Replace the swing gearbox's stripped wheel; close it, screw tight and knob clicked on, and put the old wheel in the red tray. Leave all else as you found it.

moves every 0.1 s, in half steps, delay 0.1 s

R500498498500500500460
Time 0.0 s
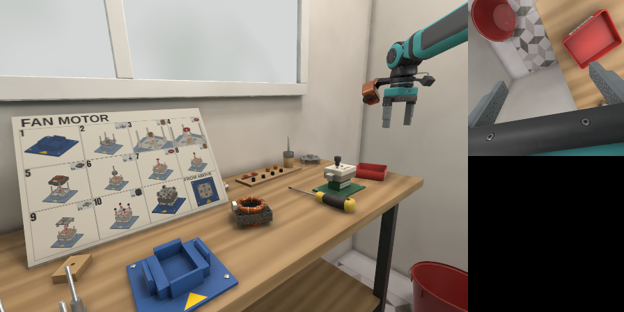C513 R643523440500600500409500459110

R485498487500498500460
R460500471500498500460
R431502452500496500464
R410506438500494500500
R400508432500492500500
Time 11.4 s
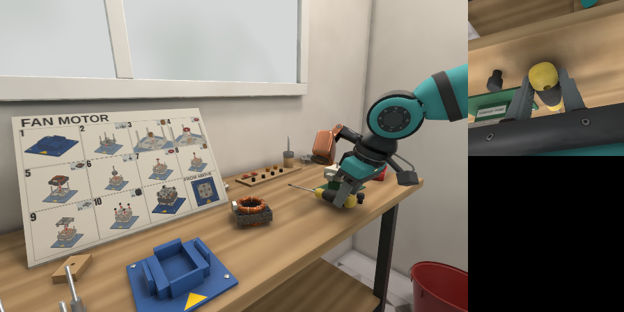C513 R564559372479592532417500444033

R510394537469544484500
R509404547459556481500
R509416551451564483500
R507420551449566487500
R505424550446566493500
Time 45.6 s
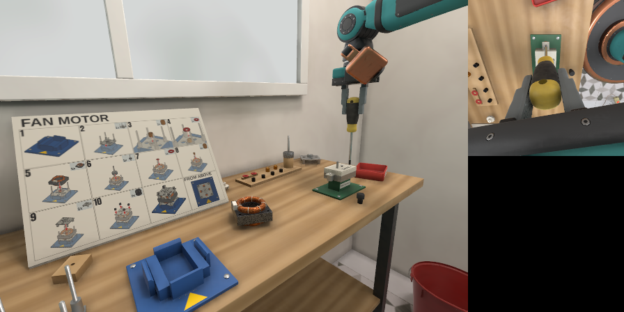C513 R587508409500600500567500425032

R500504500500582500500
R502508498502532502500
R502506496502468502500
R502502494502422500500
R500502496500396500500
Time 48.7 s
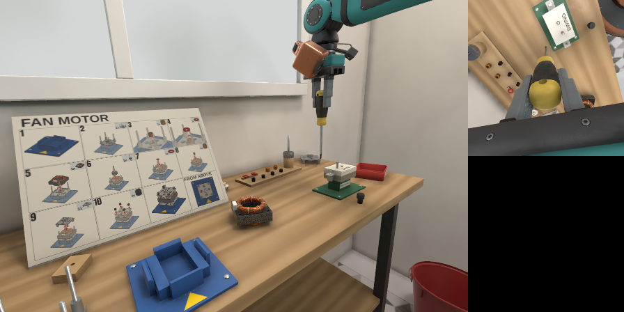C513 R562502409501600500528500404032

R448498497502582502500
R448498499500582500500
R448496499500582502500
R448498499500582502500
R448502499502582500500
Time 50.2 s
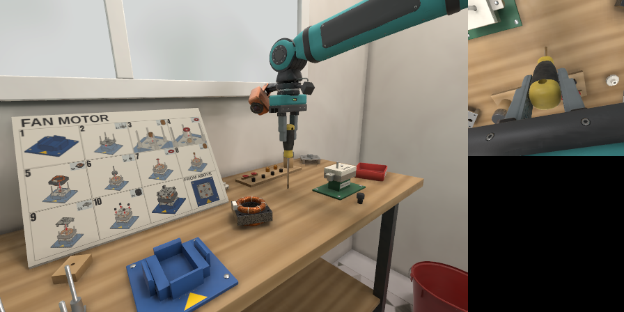C513 R540526408500600501417500444032

R557528419
R563544412
R564558410
R559572415
R553580423
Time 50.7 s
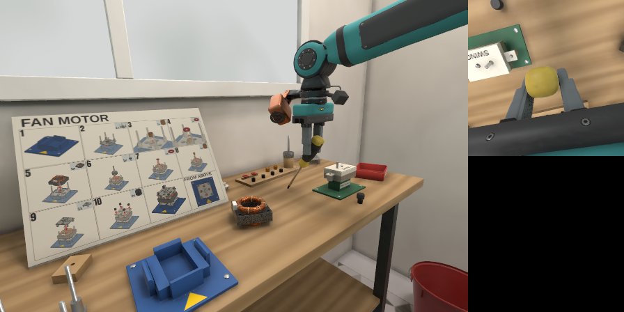C513 R553534389500600501417500444032

R546586433
R540590442
R531590456
R522584467
R513568479
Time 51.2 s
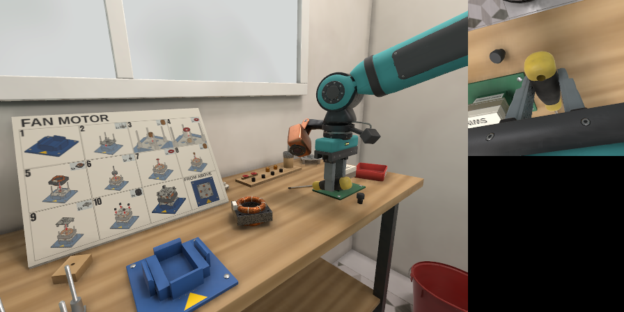C513 R561555376500600500417500444032

R509550487
R504528492
R504512496
hold
hold
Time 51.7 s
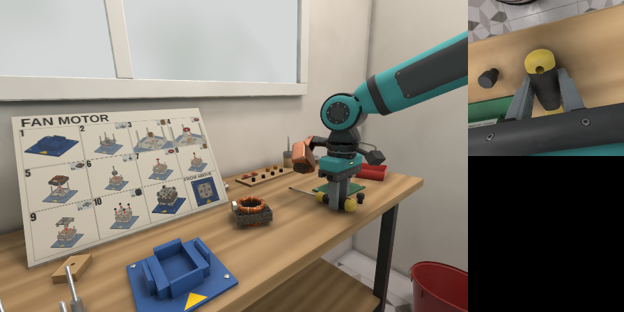C513 R563564374500600500417500444032

R502500498500500500510
hold
hold
hold
R500480500
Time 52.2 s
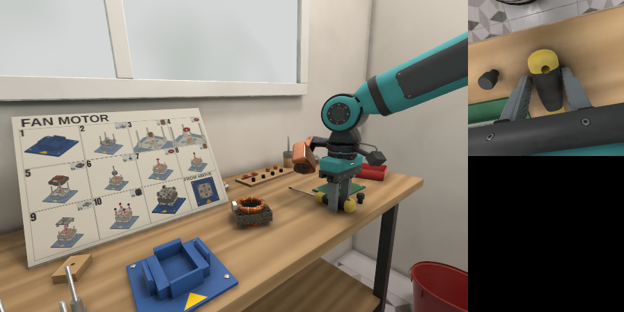C513 R563564374500600500418500443042

R500452500
R502418502500498500500
R508392506500490500500
R517392521500472500482
R530414542500446500500
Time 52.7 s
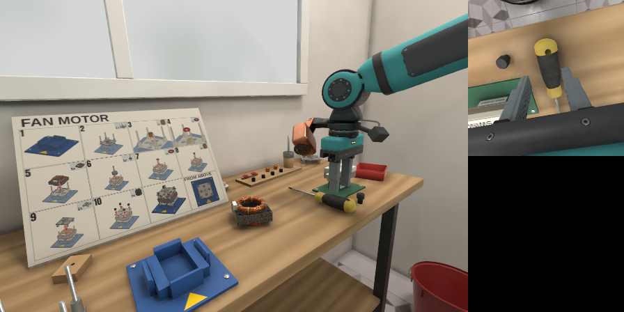C513 R564549375499600500420500440042

R541446559500426498500
R548470567500416498500
R550486569500414498500
R550494567500414500500
R548500569500414498500
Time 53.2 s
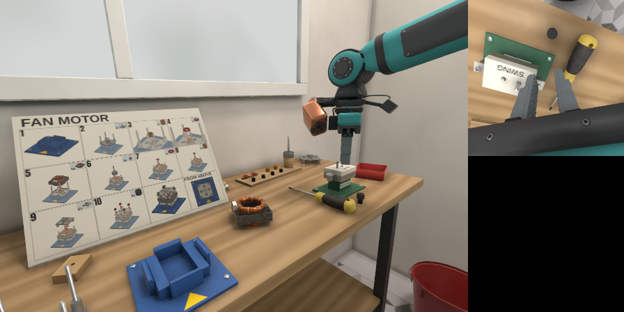C513 R573539388500600500467500406024

R548502569500414498500
R548504567502414498500
R548506565502416500500
R543508559502424500500
R535506548500438498500
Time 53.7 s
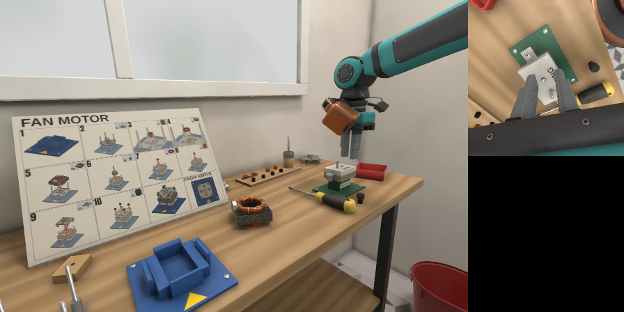C513 R584540404499600500534500406024

R524504534500456498500
hold
hold
hold
hold
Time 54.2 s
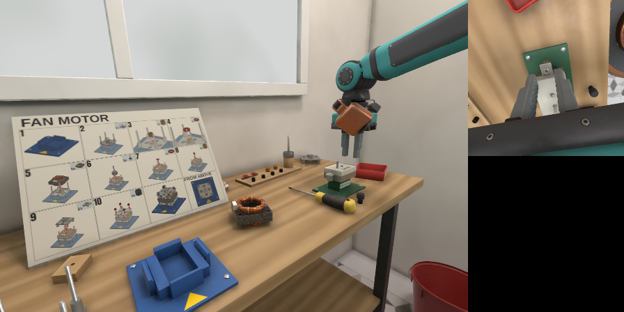C513 R588541410500600500556500417024

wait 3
R502500500
hold
hold
R500498498
hold
hold
R500514498
R500528498
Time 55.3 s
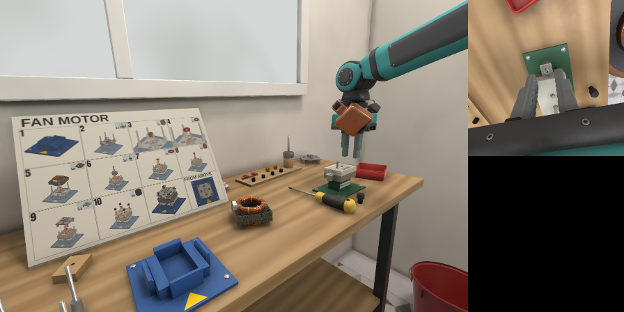C513 R588541410500600500556500417024

R500538498
R500534498
R500522498
hold
R502500498
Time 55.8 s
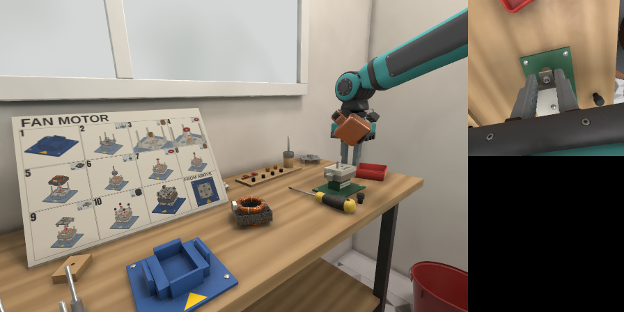C513 R588548410500600500556500417024

R502498498500500500476
hold
R500498498
hold
hold
hold
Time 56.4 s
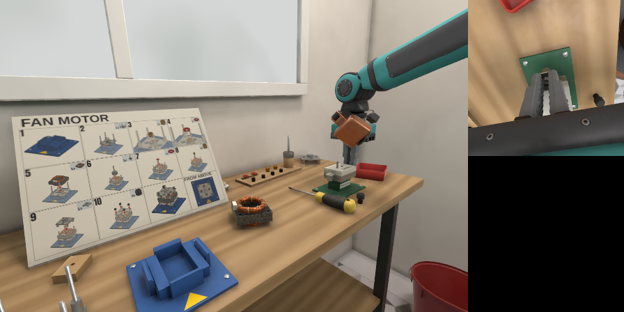C513 R588549410500600500556500417008

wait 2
R500474498
R498450498
R483428489500502500500
R463426478500506500500
R432444462500512500500
